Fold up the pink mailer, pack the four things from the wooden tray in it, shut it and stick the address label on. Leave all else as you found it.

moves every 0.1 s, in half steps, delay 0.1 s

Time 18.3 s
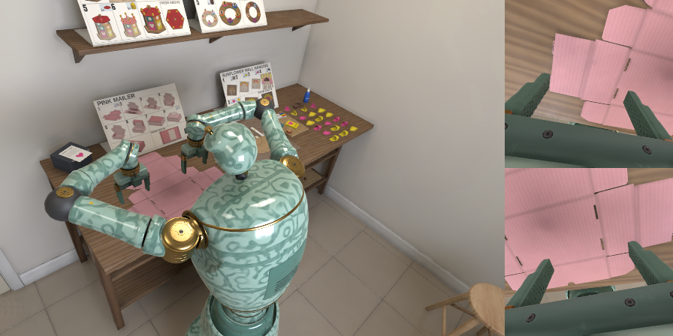C540 R465727512499600499569502573100e532660539 L414731461502600502568498573099e396668389

R543552576500500503496 L475544490501500498496
R542550575 L475542490
R542550575500500500497 L475544490503500500497
R540550574 L477542491
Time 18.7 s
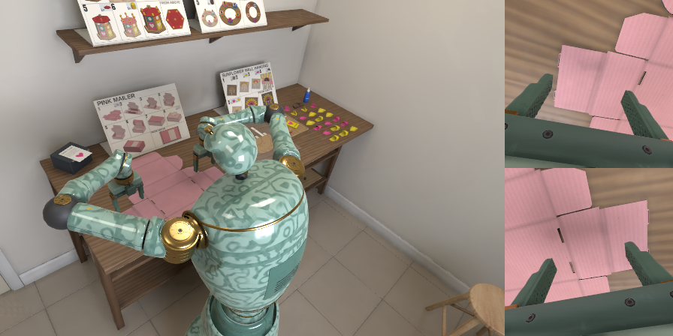C540 R474739528497600497568504573092e545668544 L408741459502600502568497573092e395674387

R538546567499498502500 L478538489
R523526539 L488522493
hold
hold
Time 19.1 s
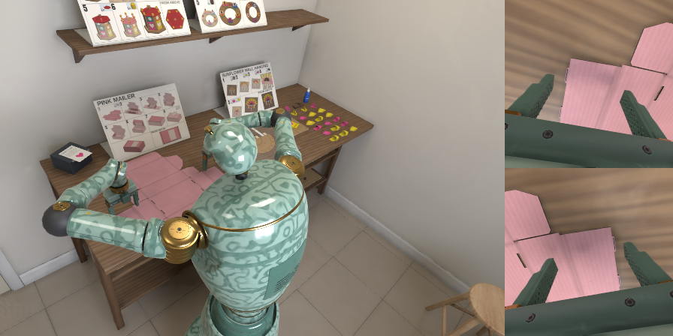C540 R481748542497600496568505573089e553673546 L404749457502600503568496573089e395678385

R501498498501502498496 L500498500501500498496
hold
R500500500500500500500
hold
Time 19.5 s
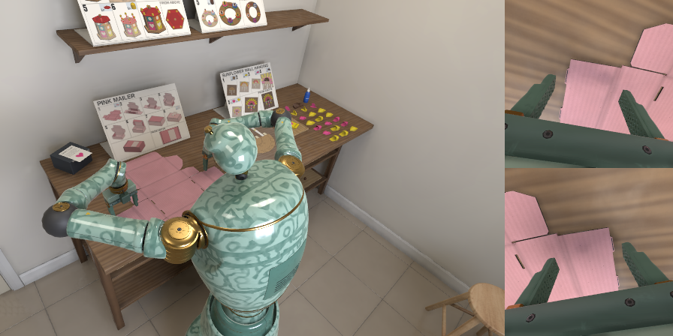C540 R482748542497600497568504573085e552673545 L404749457503600504568495573085e395678384

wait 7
L503498500
hold
hold
hold
R501514498 L501514498
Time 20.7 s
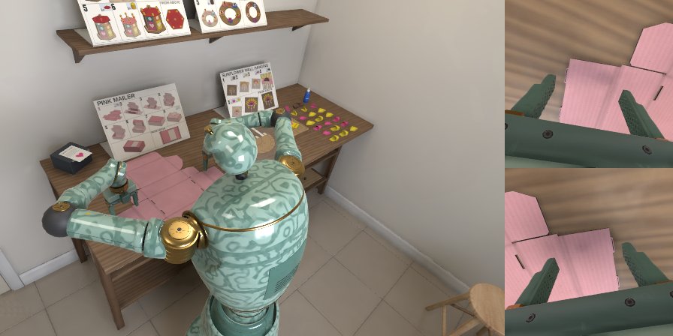C540 R482748542497600496568504573085e552673546 L404749457503600504568495573085e395678385

R502528497 L503528500
R502534497 L502534501
R501532498 L503532502
R500526497 L504526501
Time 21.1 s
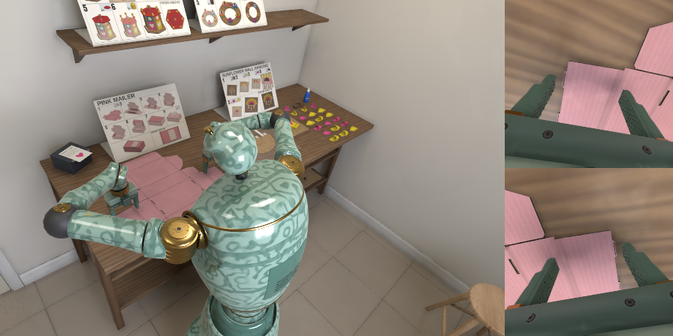C540 R482753541497600496568504573085e552675546 L404754458503600504568495573085e395680385

R499518494 L503516502
L503512502
R500512497
L502510501501500498500
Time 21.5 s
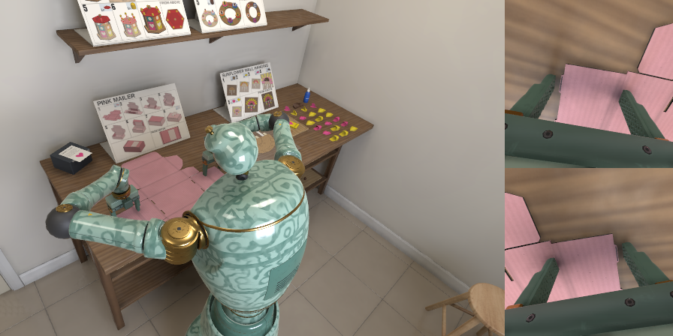C540 R482756541498600498568503573085e550677546 L405757458502600503568496573086e395682387

hold
hold
R499506494 L503504502
R498504493 L505500504
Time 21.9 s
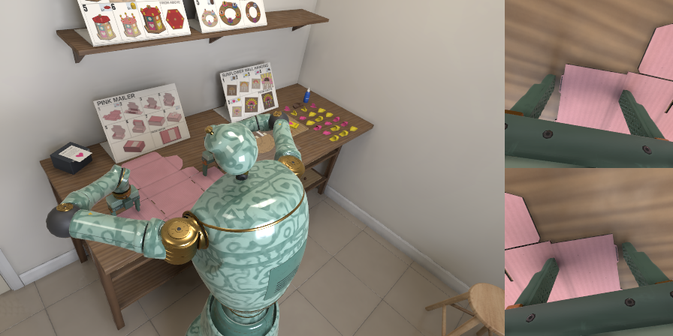C540 R482756541498600498568503573085e550677546 L405757458501600502568497573085e395682387

R494502491 L507500508
R492502487 L509500509
R491502486 L509500509
R491502489 L509500509
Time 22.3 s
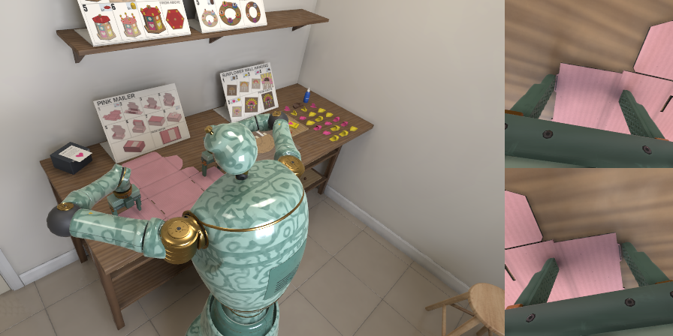C540 R481756540498600498568503573086e550677546 L406757459502600503568497573085e395682388

R493500490 L507498508
R493496490 L506492505
R493484490 L508480506
R491470489 L510470510
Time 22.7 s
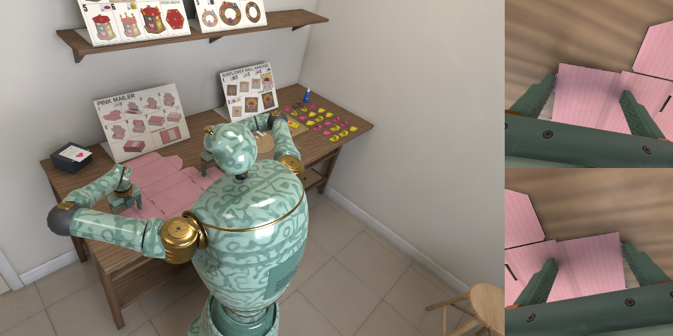C540 R480756540498600498568503573087e549677546 L406756459502600502568497573087e395682388

R487460483495500504500 L517460515505500496500
R481456479494498505500 L520456520508502493500
R476460472492498507507 L527460524508502493507
R472464467491498509500 L530466530508500493500
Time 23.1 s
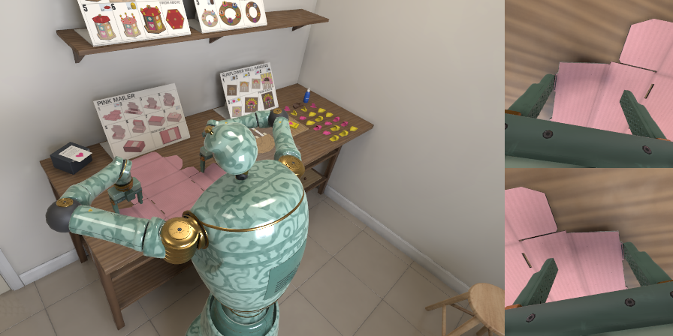C540 R479747538498600497569503573088e549673545 L408747461502600503568496573088e395678388

R467472464491498509500 L534472535509500491500
R467480461490498510500 L534480535511502488500
R469490465486498512500 L530492530512502487500
R474502468481498516490 L527502527516500485490
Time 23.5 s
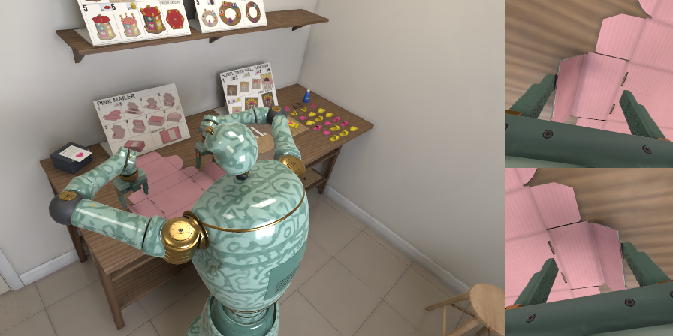C540 R473739533495600495569507572087e546669544 L413739467505600506568492573087e396674392

R472522467475498521500 L529520531524500478500
R470544466468498526460 L532540534528500471460
R474572471466500527460 L524570528527500470460
R484582481470502525477 L514580518524500473476
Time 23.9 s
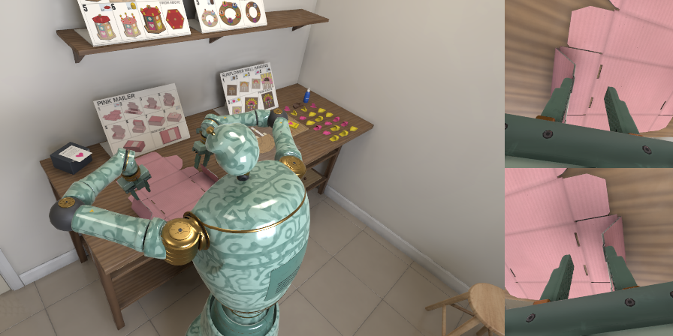C540 R468740526481596480565527571036e547673545 L419740473518596521566472570036e395679391

R490538490 L507536510519500484500
R500506493494500508500 L507504498
hold
L502502501501500498500
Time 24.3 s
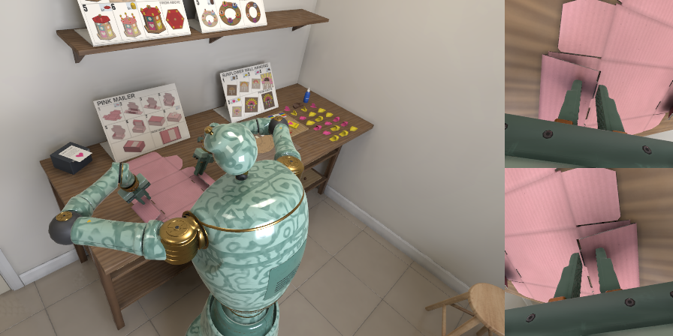C540 R466749524473592471563540567020e551683546 L420749474527592530563460567020e395689386

hold
R504496501501500498500 L498496499499500502500
R513478512509500491500 L488478489491500509500
R524460525517500483505 L477460474483500517505
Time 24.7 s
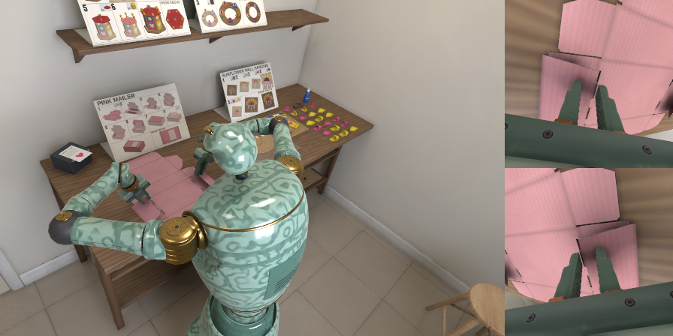C540 R467748525474592471563539567020e552683546 L420748474526592529563461567020e395689386

R539464538524500478500 L465464457476500522500
R547476547525498476500 L455476450472498524500
R534464535523498479500 L469464460476494520500
R514448515515500486514 L497448478482488514515
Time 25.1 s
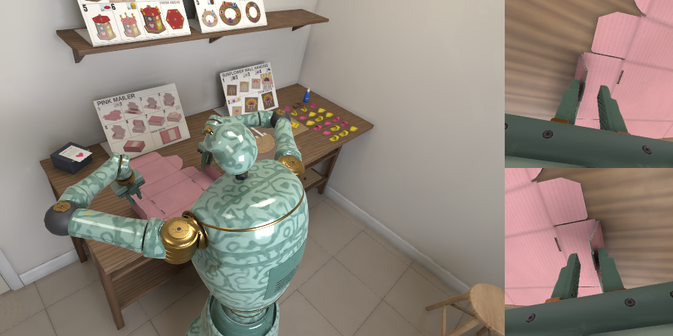C540 R475741534488598487567517572025e552674546 L412741465511599513566483573025e395679387

R492460487505500496500 L533460489487470511500
R476486468495500504488 L562488496492452507506
R469500460491500506500 L574502500496444505500
R468502459491500509478 L576502498498442503506
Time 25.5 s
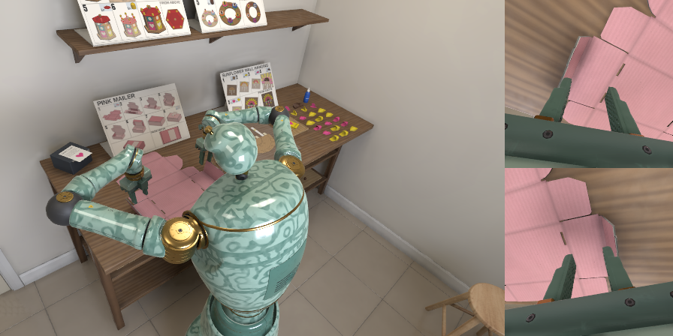C540 R472735530490599489568515572027e549670545 L420735463502600507546493589046e396673390

R468500459490500510500e481504499 L576500498499440502500
R468504459489498512492e487512501 L576504498497442500506
R465512460488496516500e489524502 L572510503497442500500
R463520456485494521495 L571518507498442499506
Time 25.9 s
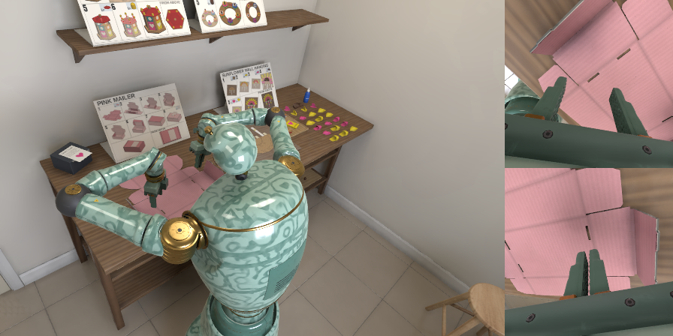C540 R465736521483597482565525571004e545672545 L436735463497600505504496600058e397674399

R460528453482490529500 L570526509501442498500
R457536451480488535500 L566534511502442497507
R455540453480488535500 L565536513502442497500
R455540453478488536500 L567536514502442497507
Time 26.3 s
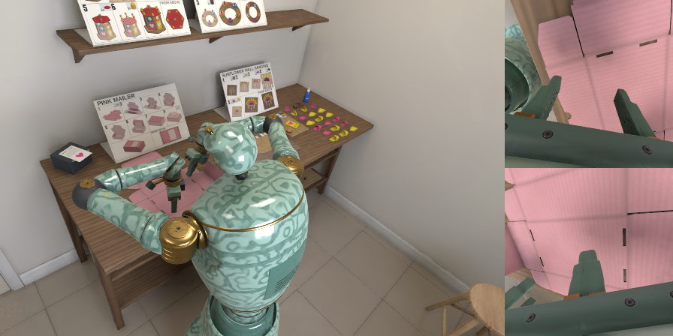C540 R456742511466588467552547571000e544681545 L451742466496600503461495592071e401680411

R455540453478488536500 L565534513502442497500
R459536458481488533500 L559532511502448497507
R474522474487494521500 L537520507502468497500
R491508491496498509500 L513506502501488498500
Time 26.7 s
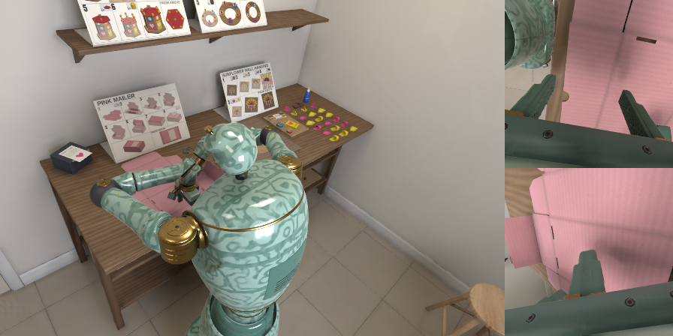C540 R447751502451572451533567566000e543697544 L464749468496600503428495570085e407689423

hold
hold
hold
hold
R501504498 L500512500
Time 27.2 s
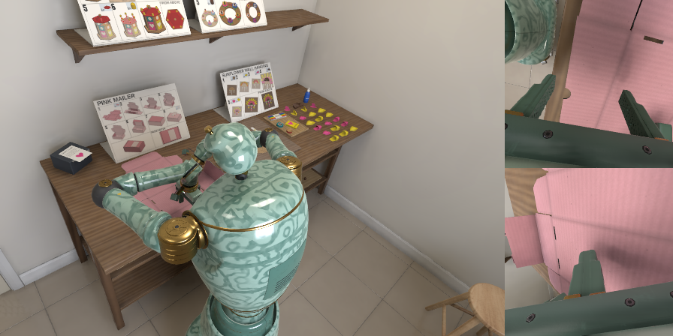C540 R446751502449571451531568566000e544699544 L464749469496600503427495568085e408691424

R501510498 L499524502
R500512497 L498530503
R498512499 L496528505
R501516498 L496524502
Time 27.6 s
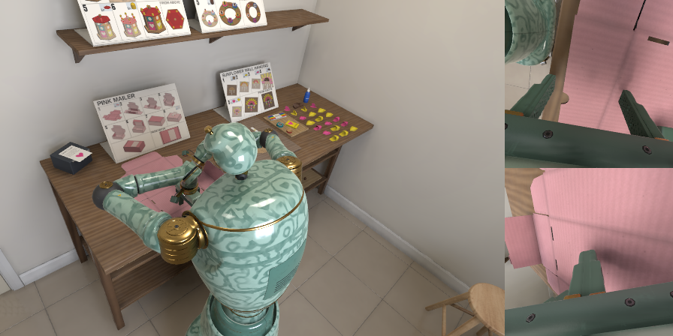C540 R446753501449571451531568566000e543700543 L464753469496600503427495568085e408693424

R503520500 L497516500
L499508502
hold
R503512500
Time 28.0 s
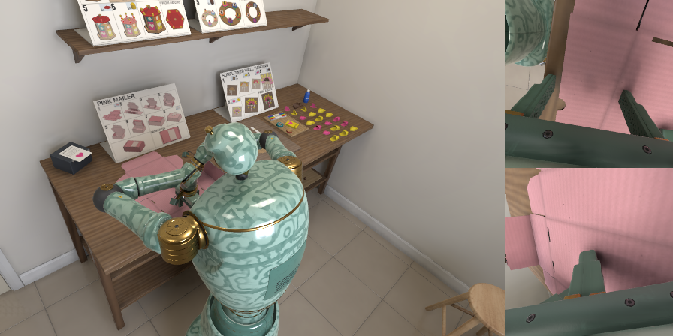C540 R446755501449570451530569566000e543701543 L464756470497600503427496568085e408695423

hold
hold
L496504502
R504514498 L494500505
R504516498 L491500509
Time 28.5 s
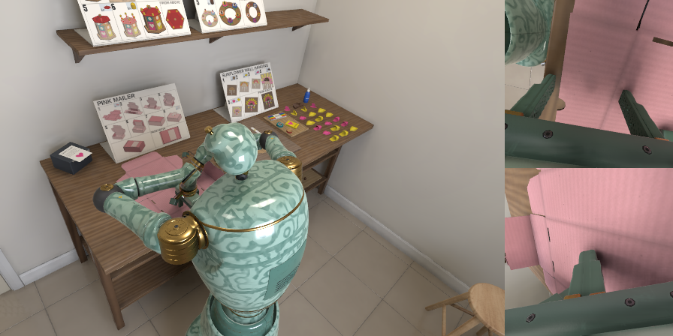C540 R446755501448570451530569566000e543701543 L464756470497600502427497568085e408695423

R505520496 L489500509
R506522495 L487500511
R508524493 L487500511
L490498510
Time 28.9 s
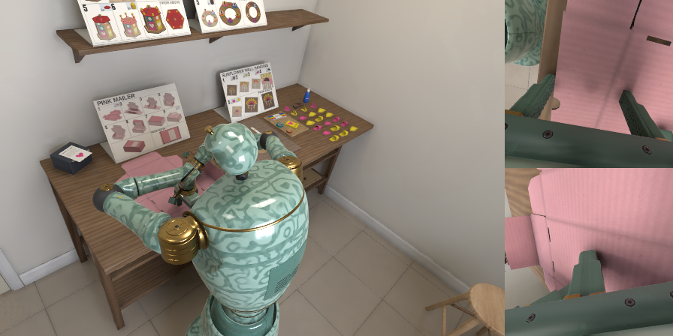C540 R446755501447569451530569566000e544702543 L462756471497600503427496568087e408695423

L490494510
L490484510
L489474512
L487466515505498504500
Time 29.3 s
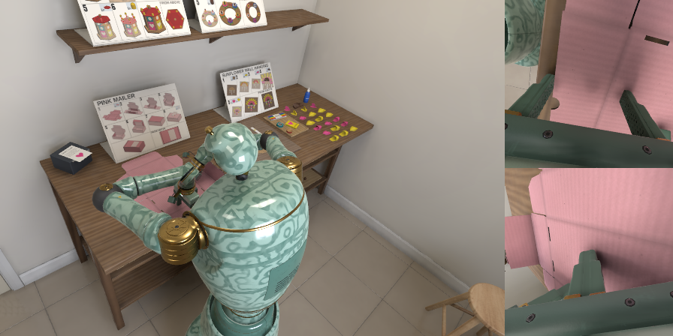C540 R446755501447569451530569566000e544702543 L462755471498600502427497568088e408694423

L484460518506498505500
L479460522508498506500
L477462525
L472466529505498506500
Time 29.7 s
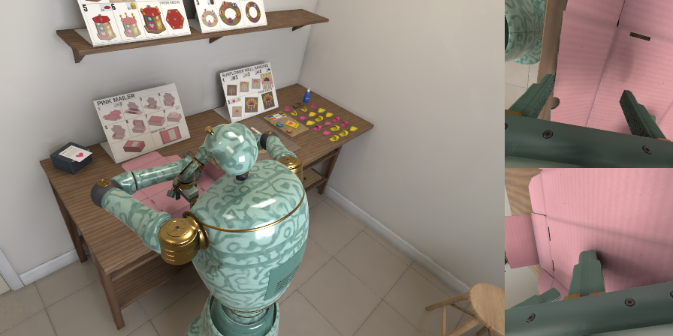C540 R446755501447569451530569566000e544702543 L460748472496600504427495568088e407689423

L469472532507500508500
L474478526507500508500
R506524495 L477478521506500505485
R505520496 L480488517505500504500
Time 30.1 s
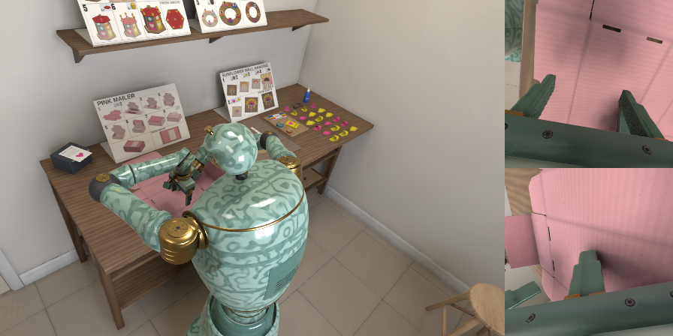C540 R446755501447569451530569566000e544702543 L455742478492599507427490568085e407683423

R504516498 L483500517503500502470e500504500
L477512521e502514501
R503514500501498496500 L474524526502500501493
L475534524
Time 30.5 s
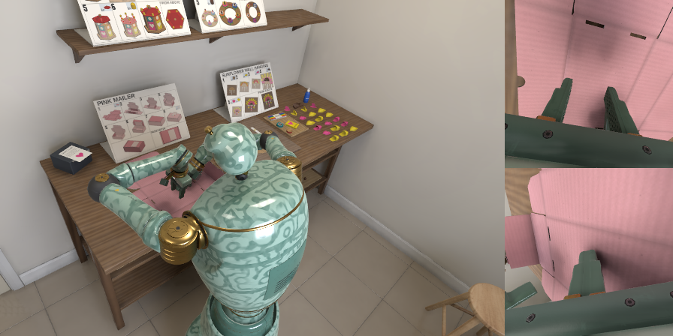C540 R446755501448570451530569566000e544702543 L450741482491599509427487568043e407684423

L480538517500500503493
L487524511
hold
hold
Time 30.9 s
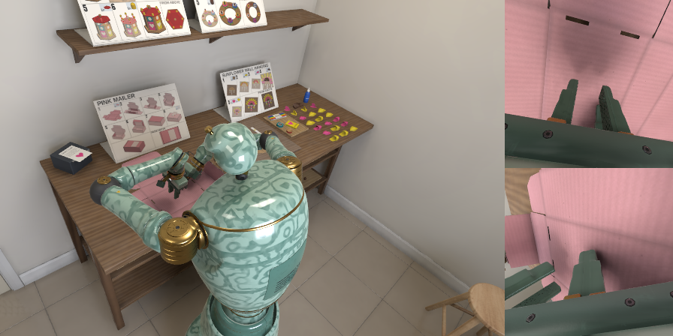C540 R446755501449570450530569566000e544702543 L446748486489599509428486567030e407687423

hold
hold
L501498498
L514480488
L528464476500500497500
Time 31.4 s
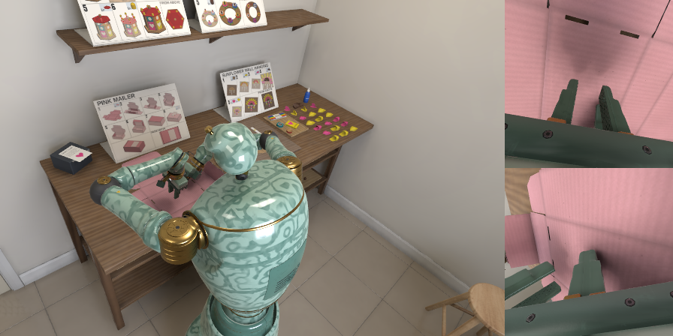C540 R446755501449570450530569566000e544702543 L446747485489599509428486567030e407687423

L539466464
L546476457
R503502500502500497500 L545472459497500498500
R505492504505502494500 L538466458495500496496
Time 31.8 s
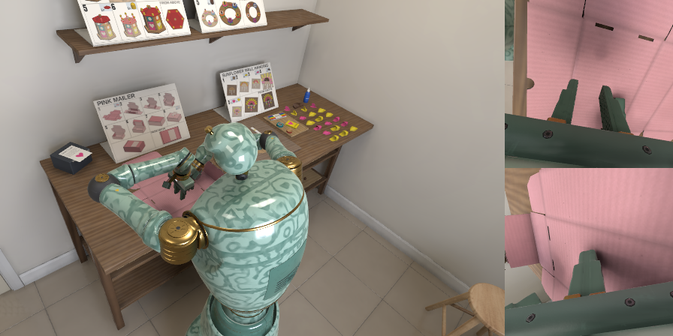C540 R446755501449570450530569566000e544702543 L455740477490599510427486567030e407683423

R518488516517508483500 L516474445495502496500
R532488528530516470500 L495490429497506498491
R536488536537520463500 L482498420498508499500
R537490537539522464500 L479502420497508500493
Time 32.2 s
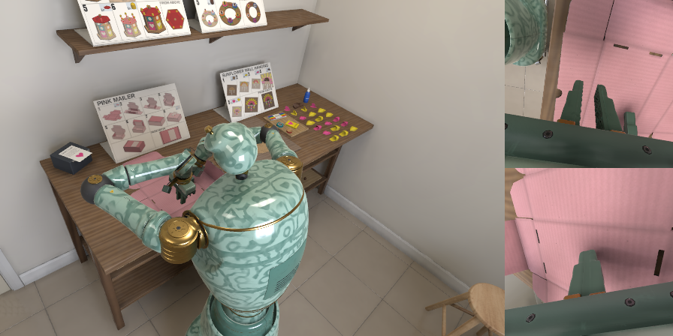C540 R451753506457583465545553572000e543693544 L457736465493599508429489570017e404681418

R538494540539522464500 L479506420496508499500e473510436
R537496537536520464500e458436489 L480516426496510499490
R524504525525514476500 L477540446495514496500
R512510511513506489500 L478558469494516495500
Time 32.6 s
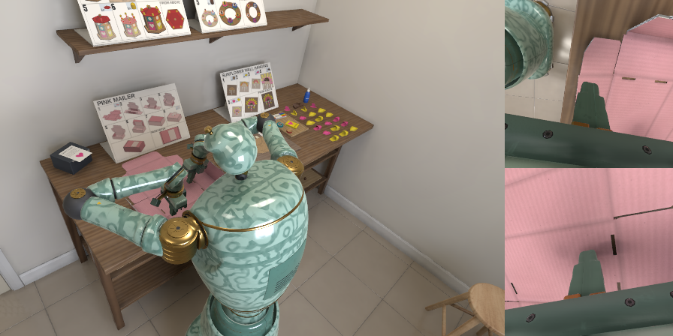C540 R458751514476597495565520573000e536679544 L452739449494600507434491575000e398682404

R505512504 L487542488494512498500
L495514496
R503500500501500498500
hold
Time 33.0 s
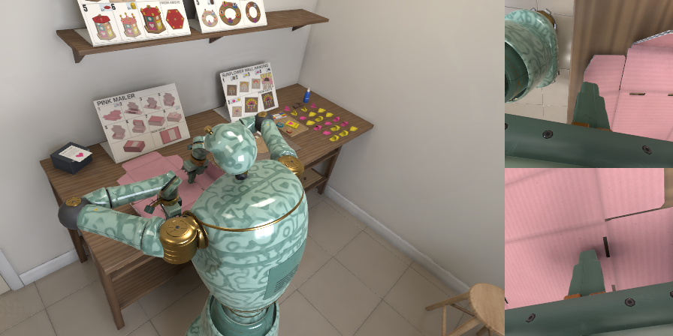C540 R459753515479598498567516572000e534678543 L450746446496600504440494580000e396686398

hold
R487496488487494511500 L513502522500496500500
R475494477476488522500 L528504543501492498520
R472496474472484529500 L538504553500488497500
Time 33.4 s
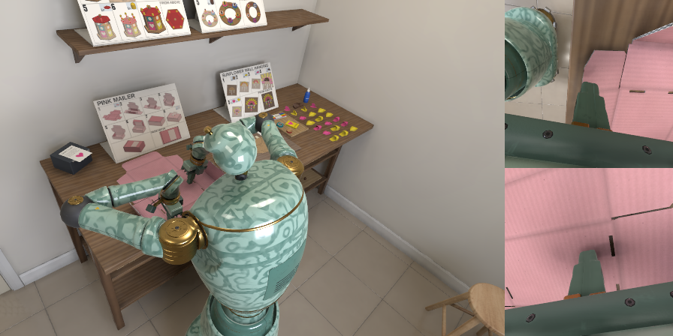C540 R457753513475596492564523573000e535679543 L451746449496600504438494578000e397686400

R472494470470482530500 L538504553500488497540
R471494469468482531500 L536504553500488500522
R470494470468484531500 L536504553500488500525
R470492473470486530500 L535504550501490498500
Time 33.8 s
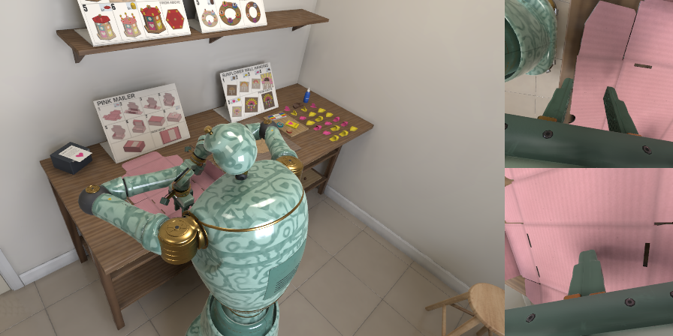C540 R451752506458585467547551572000e541689545 L459747461496600503431495572057e402689415

R472492474474486528500 L531504545503490500520
R483496483484492518500 L520502527
R495498494
R500498500499500502500
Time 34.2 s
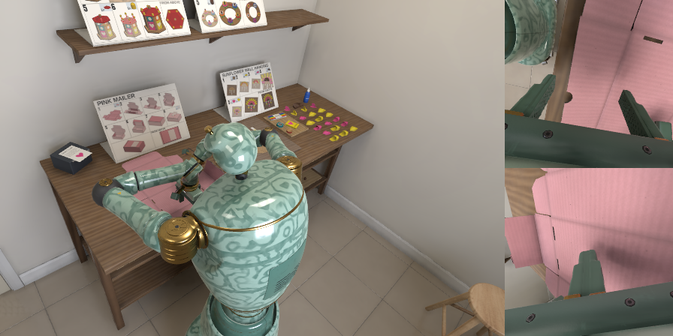C540 R446751502449571451532568566000e543698544 L465748469496600503427495568085e408690424

hold
L500500500
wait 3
R501500498
R501498496
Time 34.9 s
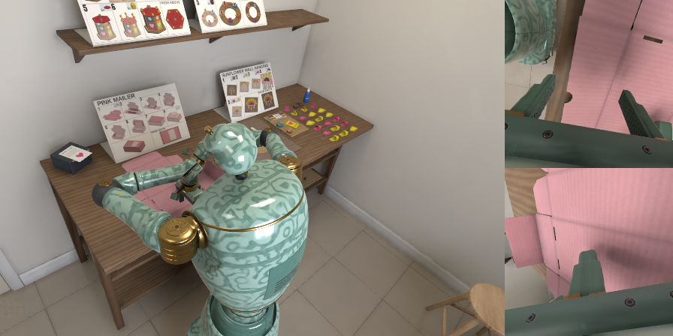C540 R446751502449571451532568566000e544698544 L465748469496600504427495568085e408690424

hold
hold
hold
R501510498 L498518503
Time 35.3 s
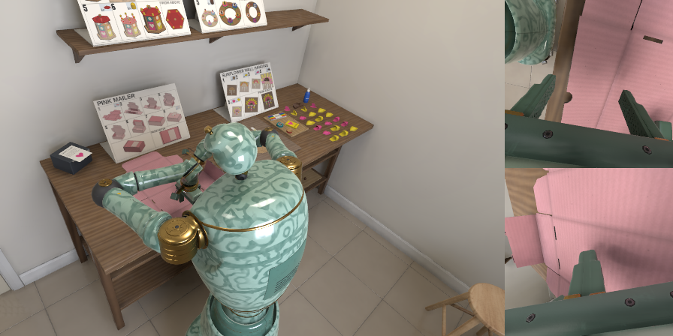C540 R446751502449571451532568566000e544698544 L465748469496600504427495568085e408690424

R501520498 L494536505
R501524498 L491536506
R501522498 L492524507
R502518497 L494512505
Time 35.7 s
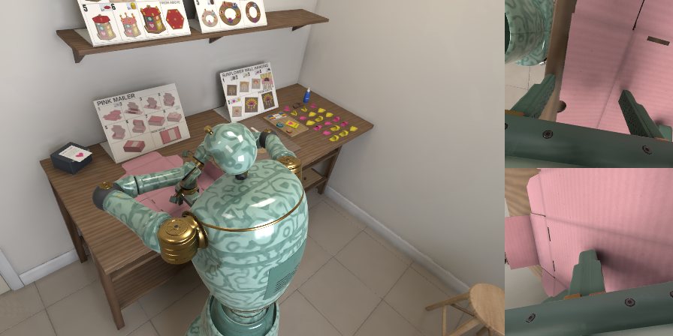C540 R446754502449571451531568566000e543700543 L463754470496600503427495568085e408693424

R502518497 L491504509
R504520495 L490500510
R505524494 L490496510
L489484509
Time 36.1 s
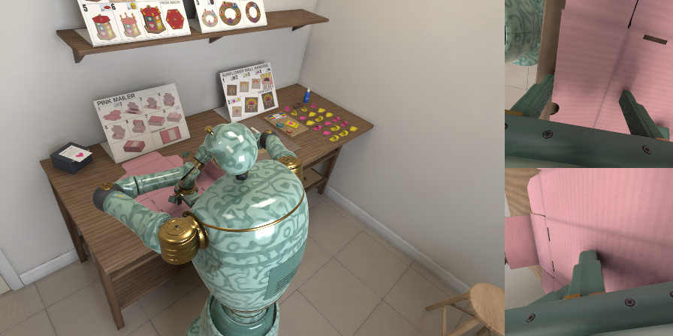C540 R446755502448570451530569566000e544701543 L462755471496600503427495569086e408694423

L486472512
L484464515505500504500
R506524492499498494500 L479462519
L476462522505498506500e499478502
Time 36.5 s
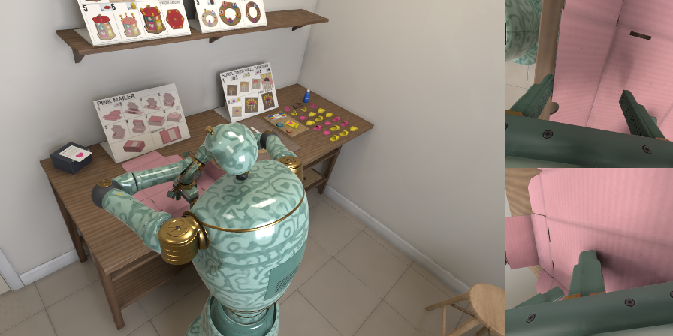C540 R446755502447570451530569566000e544701543 L460749473496600504428494569086e407691423

L472466524505498506500
L471470526506500505500
R505524494 L470474528505500504492
R504520495 L476484522504500505500
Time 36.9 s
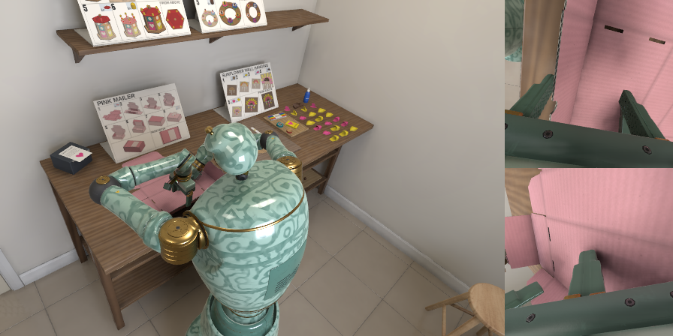C540 R446755502447569451530569565000e544702543 L455743478493600507427490568084e407686423

R502516497 L479494519504500505466
L476506522
R502514497 L469518529503500502488
L470532528503500502500
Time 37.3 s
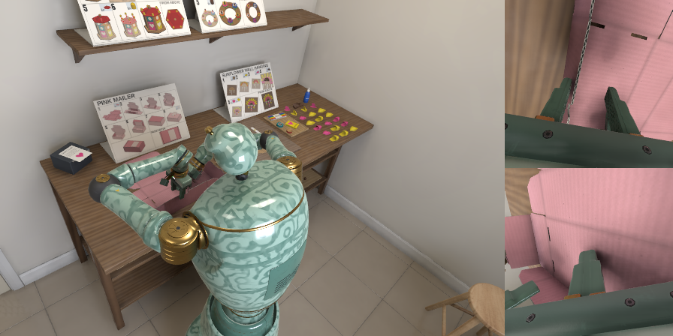C540 R446755502448570451530569565000e544701543 L450742482491599508428488568038e407684423

L474538523503500502493
L484528515
hold
hold
